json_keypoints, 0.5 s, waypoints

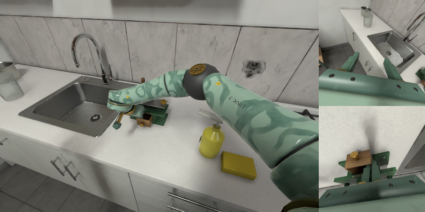R 642 -185 935, 39 -40 -83, 71 70 -1, 3. L 545 287 1170, 86 7 -50, 9 -100 1, 72. Base. Head -28 38. Camera 138 -40 1399, 70 -37 -62, -46 -89 0
{"right": {"points": [595.8, -137.2, 1034.8, 633.8, -193.1, 934.9, 650.2, -176.9, 934.8]}, "left": {"points": [441.7, 278.0, 1229.8, 549.4, 241.1, 1170.5, 541.3, 332.3, 1169.7]}, "base": [0.0, 0.0, 0.000], "head": [-0.482, 0.665]}

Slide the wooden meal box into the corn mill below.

{"right": {"points": [599.7, -140.3, 1034.3, 638.9, -195.2, 934.5, 653.1, -181.2, 934.4]}, "left": {"points": [441.4, 277.9, 1230.0, 549.2, 241.3, 1170.6, 541.1, 331.8, 1169.9]}, "base": [0.1, 0.0, 0.000]}
